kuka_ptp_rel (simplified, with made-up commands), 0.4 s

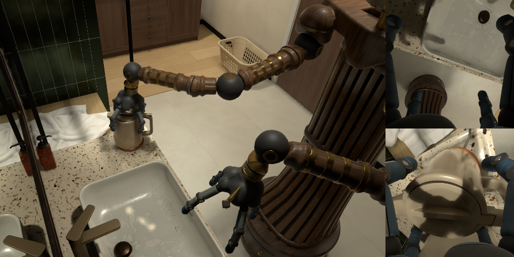R joints -11 82 90 62 101 78 18, 858 -507 145, 13 -6 -99, -34 93 -11, 150, tips 0 -85 179, 84 -1 179, 0 84 179, -85 -1 179. L joints 45 98 -83 89 -90 80 25, 833 233 378, 30 -11 -95, 89 -32 32, 195, tips 0 110 179, 110 0 179, 0 -110 179, -110 0 179. Torso joints 360. Camera 1207 619 1188, -40 -62 -68, -87 48 7

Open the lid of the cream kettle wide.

R: PTP_REL {A1 0.10, A2 1.91, A3 -0.74, A4 0.29, A5 -1.22, A6 2.08, A7 -0.10}
R: GRIP(150.7)
